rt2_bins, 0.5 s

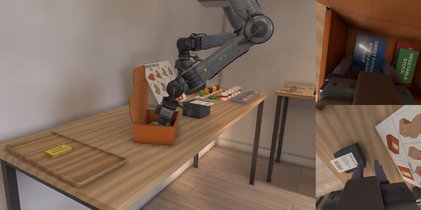R 177 -159 178, 0 -1 -100, 85 -53 0, 34. L 195 270 22, 33 4 -94, 11 -99 0, 84. Base. Camera -79 1260 402, 26 -93 -24, -96 -28 2

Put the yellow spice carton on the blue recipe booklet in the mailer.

0 128 128 128 128 128 128 163 128 128 144 128 128 128 0 128 128 128
